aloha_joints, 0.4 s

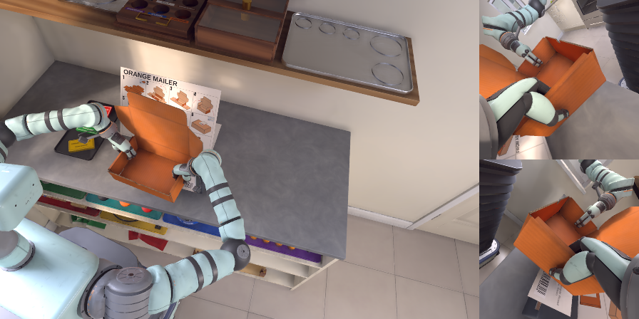R joints 51 46 -37 99 118 -92 -14, 457 -118 994, 0 0 -100, -1 100 0, 4, tips 13 32 103, 18 48 104, 4 49 103. L joints 59 54 -52 100 120 -78 -19, 455 122 991, 0 1 -100, -1 100 1, 4, tips 12 -31 103, 16 -47 104, 3 -47 103. Torso joints 304. Base. Camera 33 -438 1967, 52 15 -84, 40 -91 9
[1.028, 0.943, -0.902, 1.748, 2.093, -1.357, -0.324, 0.05, 0.012, -0.031, 0.103, 0.016, -0.047, 0.104, 0.003, -0.047, 0.103, 0.888, 0.808, -0.654, 1.724, 2.058, -1.608, -0.242, 0.04, 0.013, 0.032, 0.103, 0.018, 0.048, 0.104, 0.004, 0.049, 0.103, 0.304, 0.000, 0.000, 0.000]

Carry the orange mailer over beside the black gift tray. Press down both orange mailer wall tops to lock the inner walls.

[1.031, 0.939, -0.903, 1.749, 2.092, -1.355, -0.320, 0.00, 0.015, -0.055, 0.091, 0.017, -0.035, 0.098, 0.004, -0.039, 0.098, 0.886, 0.808, -0.652, 1.724, 2.059, -1.606, -0.245, 0.00, 0.017, 0.057, 0.090, 0.017, 0.036, 0.099, 0.004, 0.039, 0.097, 0.304, 0.006, 0.095, -0.029]
